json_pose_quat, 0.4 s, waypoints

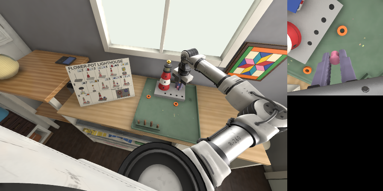R 775 -33 182, -1 0 -100, -61 -79 1, 17. Base. Camera 242 24 697, 60 20 -78, 32 -95 0
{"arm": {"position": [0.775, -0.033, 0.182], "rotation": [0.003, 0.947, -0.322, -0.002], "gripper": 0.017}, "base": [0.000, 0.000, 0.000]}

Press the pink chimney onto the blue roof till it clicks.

{"arm": {"position": [0.882, -0.048, 0.154], "rotation": [0.005, 0.943, -0.334, 0.004], "gripper": 0.000}}
